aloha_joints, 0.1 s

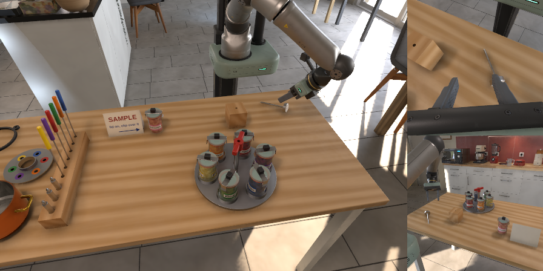R joints 16 54 52 94 -37 94 16, 454 98 119, -52 -35 -78, -56 83 0, 58. Torso joints 514. Base. Camera 1168 -326 667, -71 10 -70, 15 99 -2
[0.276, 0.943, 0.902, 1.646, -0.653, 1.642, 0.280, 0.53, 0.514, 0.000, 0.000, 0.000]

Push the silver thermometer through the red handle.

[0.180, 1.001, 0.873, 1.669, -0.691, 1.648, 0.285, 0.53, 0.514, 0.000, 0.000, 0.000]
